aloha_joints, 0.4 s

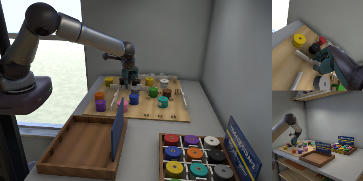R joints 37 53 63 93 -13 45 -67, 537 142 38, 0 0 -100, 12 99 0, 15, tips 15 31 125, 24 62 125, 6 62 126, -10 40 66, -22 39 59. Torso joints 598. Base. Camera 576 -857 455, 1 91 -41, 100 0 2
[0.654, 0.922, 1.095, 1.625, -0.233, 0.782, -1.173, 0.16, 0.015, 0.031, 0.125, 0.024, 0.062, 0.125, 0.006, 0.062, 0.126, -0.010, 0.040, 0.066, -0.022, 0.039, 0.059, 0.598, 0.000, 0.000, 0.000]

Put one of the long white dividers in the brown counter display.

[0.654, 0.924, 1.093, 1.627, -0.234, 0.779, -1.174, 0.05, 0.015, 0.037, 0.125, 0.024, 0.057, 0.125, 0.006, 0.057, 0.126, -0.010, 0.041, 0.065, -0.021, 0.039, 0.059, 0.598, 0.000, 0.000, 0.000]
